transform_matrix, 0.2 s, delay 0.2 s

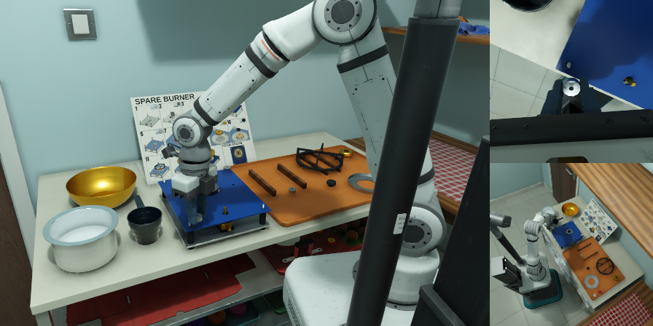R 282 397 103, 0 -1 -100, 72 -69 1, 23. Base. Camera -451 436 585, 89 -18 -42, -19 -98 3
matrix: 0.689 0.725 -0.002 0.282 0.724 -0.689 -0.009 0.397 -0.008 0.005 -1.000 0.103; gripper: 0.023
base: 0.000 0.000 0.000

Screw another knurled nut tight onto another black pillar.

matrix: 0.689 0.724 -0.001 0.294 0.724 -0.689 -0.009 0.412 -0.008 0.005 -1.000 0.099; gripper: 0.016
